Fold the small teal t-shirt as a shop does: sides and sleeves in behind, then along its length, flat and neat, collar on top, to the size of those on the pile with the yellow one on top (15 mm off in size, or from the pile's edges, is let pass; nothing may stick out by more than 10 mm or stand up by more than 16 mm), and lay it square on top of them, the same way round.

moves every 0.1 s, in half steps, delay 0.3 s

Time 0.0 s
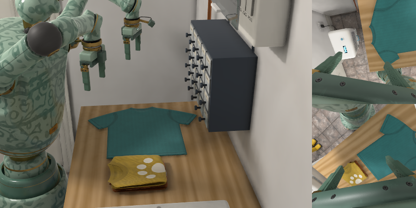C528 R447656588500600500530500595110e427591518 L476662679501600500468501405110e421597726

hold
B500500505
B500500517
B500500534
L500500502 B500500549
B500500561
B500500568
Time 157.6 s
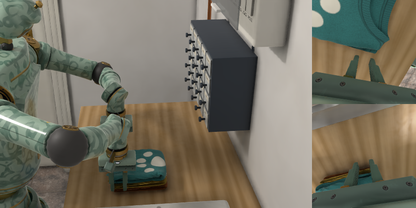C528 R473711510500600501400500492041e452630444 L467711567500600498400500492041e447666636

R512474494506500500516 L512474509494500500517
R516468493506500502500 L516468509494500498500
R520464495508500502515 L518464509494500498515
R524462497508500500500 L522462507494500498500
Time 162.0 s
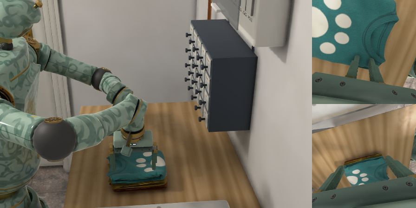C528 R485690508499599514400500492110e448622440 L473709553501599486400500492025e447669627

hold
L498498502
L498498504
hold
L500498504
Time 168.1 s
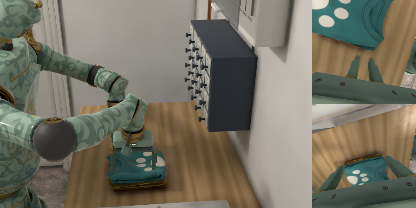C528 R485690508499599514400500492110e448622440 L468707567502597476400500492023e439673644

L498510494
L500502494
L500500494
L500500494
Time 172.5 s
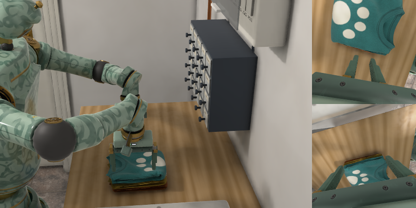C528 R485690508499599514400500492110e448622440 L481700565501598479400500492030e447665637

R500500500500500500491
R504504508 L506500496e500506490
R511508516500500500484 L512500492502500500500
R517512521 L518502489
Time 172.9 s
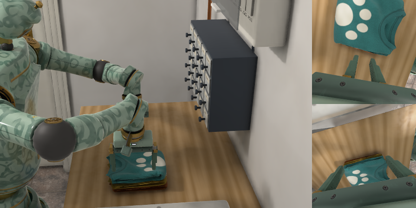C528 R485690508499599514400500492110e448622440 L482699565502598479400500492030e447664637

R521516525502500500484 L521502487502500500500
R523518529 L523502485
R525518529502500500484 L525500483502500500500
R525516531 L527500483
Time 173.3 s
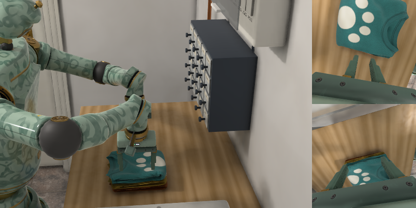C528 R488693512498599514400500492072e450623443 L485700563501598480400500492030e448665634

R525516531502500498486 L527500483502500498500
R523516529502500498500 L525502485502500498500
R521516527502500500490 L521500485
R519514523502500500500 L517500487502500500500
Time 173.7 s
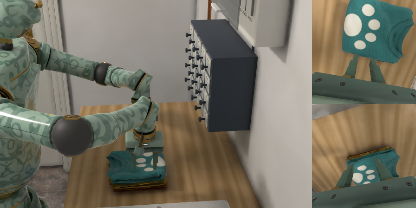C528 R494697519498599515400500492040e456626451 L491700559501598481400500492030e450663626

R515512519 L516500491
R508508510502502498500 L510504494
R502508504 L504506498
R500510500 L498510500
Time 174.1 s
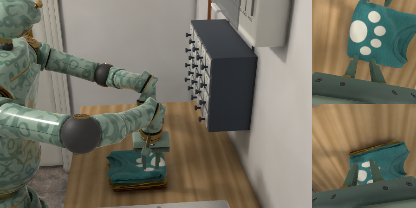C528 R498700524498599516400499492030e459628455 L495700557501598482400500492030e452662622

R498512500 L498512500
R498514500 L498514500
R498514500 L498514500
R500514500 L498514500
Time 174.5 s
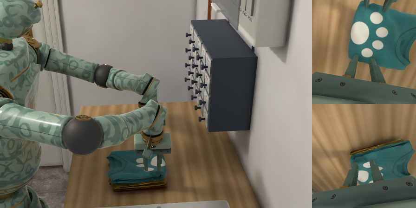C528 R499702525499599517400500492030e460630457 L496702556501598482400500492030e452663621

R500516500 L500516500
R498514500 L500514500
R498512498 L498512500
R498510498 L498510500
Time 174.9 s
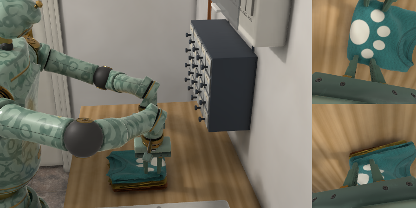C528 R499706525499599517400500492030e460632457 L496706556501598482400500492030e451665620

R498510500 L498510500
hold
hold
L500498500
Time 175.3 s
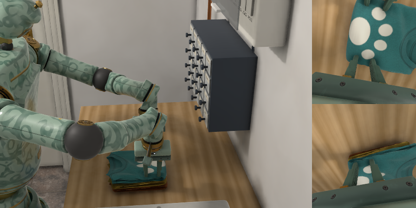C528 R499708524499598517400500492030e460633457 L496708556501598482400500492030e450666620

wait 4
R500502500 L498502500
hold
R500504500 L500504500
hold
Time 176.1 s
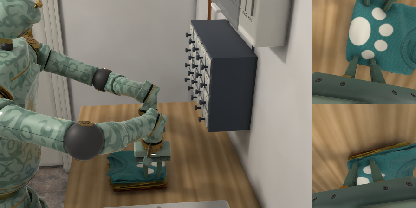C528 R499709525499599517400500492030e460634457 L496709556501598482400500492030e450667620

R498504500 L500504500
L498504500
R500502500
hold
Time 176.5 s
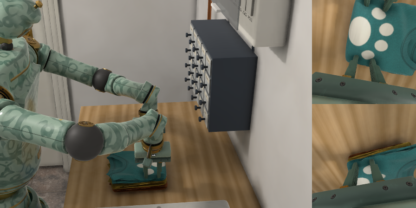C528 R499710525499598517400500492030e460634457 L496710556501598482400500492030e450667620

R500502500
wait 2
R500496500 L500496500
R500492500 L500492500
R500490500 L500490500
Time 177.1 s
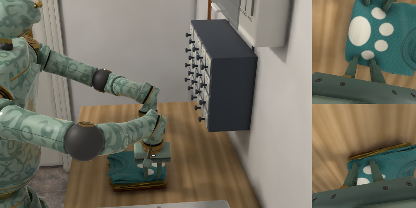C528 R499710525499598517400500492030e460634457 L496710556501598482400500492030e450667620

R498488500 L500488500
R498488500 L500488500
R498488500 L498488500
R500488500 L498488500
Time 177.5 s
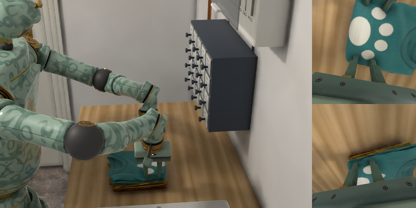C528 R499709525499599517400500492030e460634457 L496709556501598483400500492030e450666620

R500488500 L498488500
R500488500 L500488500
R498488500 L500490500
R498488500 L500488500
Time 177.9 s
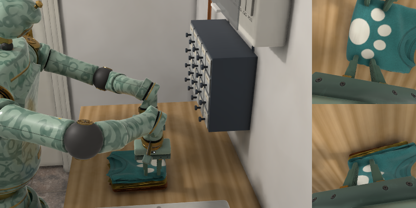C528 R499707525499599517400500492030e460633457 L496707556501598482400500492030e451665621

R500490500 L498488500
R500490500e502488504 L498488500
R498488502 L498490500
R498488502 L498490500
